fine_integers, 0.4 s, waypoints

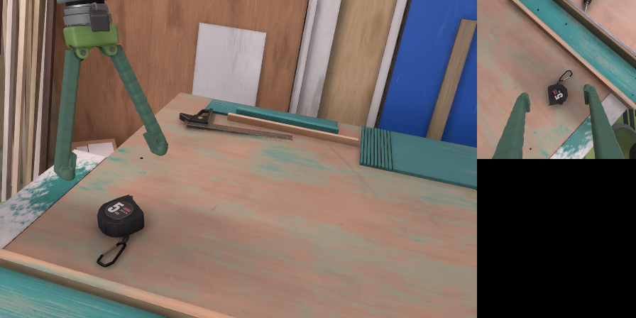R 459 -313 141, 4 -27 -96, -99 -12 -1, 140. Camera 320 -922 518, 46 73 -51, 87 -49 9
45887,-31333,14100,22043,-19530,3155,14000

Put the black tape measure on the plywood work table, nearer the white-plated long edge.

45911,-31349,14964,22036,-19509,3078,14000
